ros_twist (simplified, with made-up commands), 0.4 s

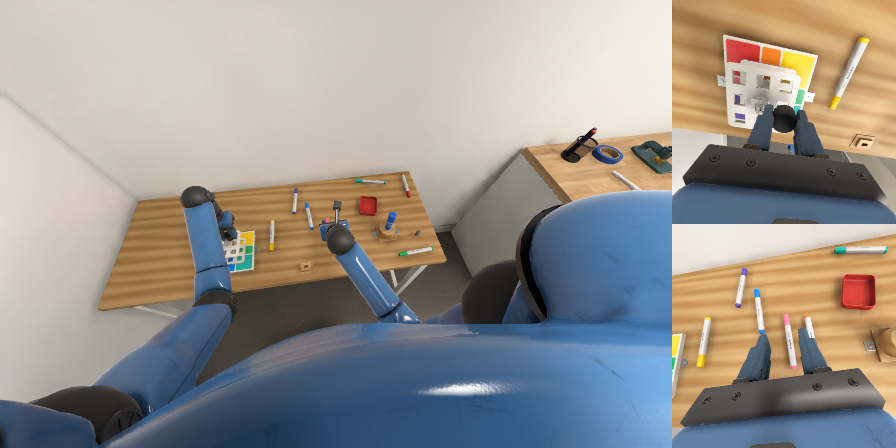R 516 -116 158, 71 -5 -71, -7 -100 0, 40. L 581 259 136, 0 0 -100, -12 -99 0, 31. Base. Camera 96 -18 872, 50 -14 -86, -27 -96 0

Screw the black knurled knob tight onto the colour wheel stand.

right_twist: {linear: {x: 0.000, y: 0.000, z: 0.000}, angular: {x: 0.00, y: 0.00, z: 0.00}}
right_gripper: {position: 0.040}
left_twist: {linear: {x: -0.006, y: 0.085, z: 0.005}, angular: {x: -0.01, y: 0.00, z: 0.06}}
left_gripper: {position: 0.000}
cmd_vel: {linear: {x: 0.000, y: 0.000}, angular: {z: 0.000}}
